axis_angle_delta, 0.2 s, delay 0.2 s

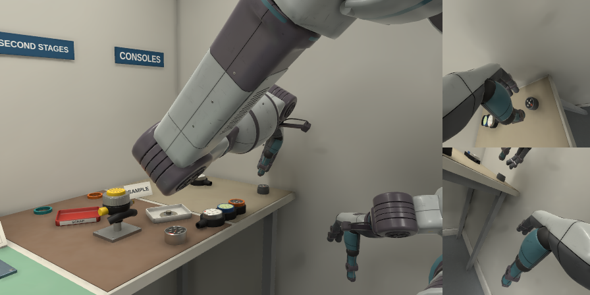R 302 -248 749, 28 -12 -95, 77 -57 30, 119, tips 21 -14 152, 30 130 154, 6 130 155. L 598 -238 937, 26 18 -95, -60 80 -1, 50, tips 21 -22 153, 30 -93 155, 6 -93 155. Base. Camera -196 574 1184, 77 -62 -16, -62 -78 1

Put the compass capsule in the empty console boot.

right position: 0.0 0.0 0.0; rotation: 0.51 0.36 -0.78 0.1; thumb: 0.0 0.0 0.0; index: 0.0 0.0 0.0
left position: -0.5 -0.2 -0.1; rotation: -0.09 -0.02 1.00 0.5; gripper: 5.0; thumb: 0.0 0.0 0.0; index: 0.0 -0.1 0.0; middle: 0.0 0.0 0.0
base: 0.0 0.0 0.0
